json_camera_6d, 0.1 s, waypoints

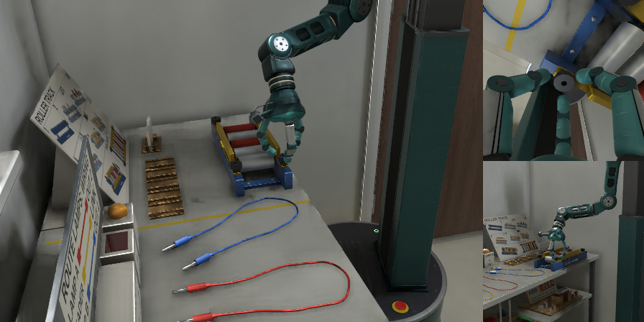R 103 -22 1153, 4 88 46, -23 -44 87, 40, tips 0 -29 152, 24 14 152, -24 14 152. Base. Camera 603, -5 -89 -46
{"arm": {"position": [0.103, -0.022, 1.153], "rotation": [-0.973, 0.140, -0.181, -0.225, -0.444, 0.867], "gripper": 0.040, "thumb": [0.000, -0.029, 0.152], "index": [0.024, 0.014, 0.152], "middle": [-0.024, 0.014, 0.152]}, "base": [0.000, 0.000, 0.000]}

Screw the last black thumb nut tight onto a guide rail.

{"arm": {"position": [0.103, -0.022, 1.153], "rotation": [-0.776, 0.322, -0.542, -0.629, -0.328, 0.705], "gripper": 0.043, "thumb": [0.000, -0.030, 0.152], "index": [0.026, 0.015, 0.153], "middle": [-0.025, 0.014, 0.152]}, "base": [0.000, 0.000, 0.000]}
